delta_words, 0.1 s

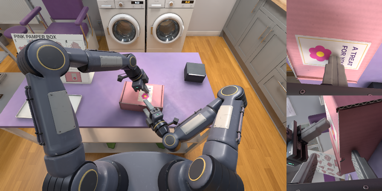R 14 604 352, -47 15 87, -2 98 -18, 62. L 19 601 450, 42 91 -4, 12 -1 99, 0. Base. Head 0 55. Camera 692, 0 82 57, 100 0 0

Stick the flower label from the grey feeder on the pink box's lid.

R away 1 tipaway 0 close 1 L left 3 down 3 near 21 tipnear 1 B500500500 E501499
